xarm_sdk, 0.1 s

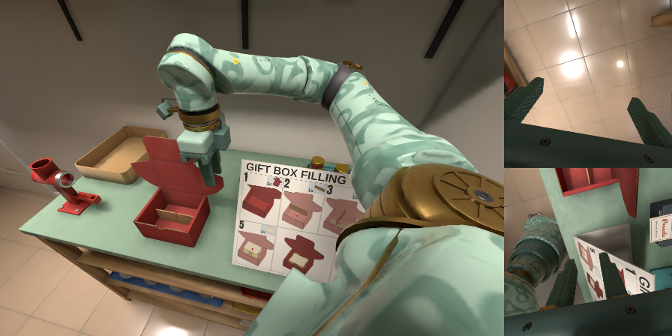R 393 -237 282, -5 0 -100, 49 -87 -3, 30. L 375 537 40, 0 0 -100, 0 100 0, 110. Base. Head -48 42. Camera 122 -62 580, 50 -55 -67, -74 -67 0
right.set_servo_cartesian([392.9, -237.3, 281.6, -178.4, 2.3, 29.5])
right.set_gripper_position(230)
left.set_servo_cartesian([374.9, 537.4, 40.0, -179.9, 0.0, -180.0])
left.set_gripper_position(850)
base.move(0.0, 0.0, 0.0)
head.move(-48.1, 42.0)

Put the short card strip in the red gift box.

right.set_servo_cartesian([366.1, -280.8, 300.2, -177.0, 0.6, 29.0])
left.set_servo_cartesian([375.0, 537.2, 40.1, -180.0, 0.0, -180.0])
base.move(0.0, -0.1, 0.0)
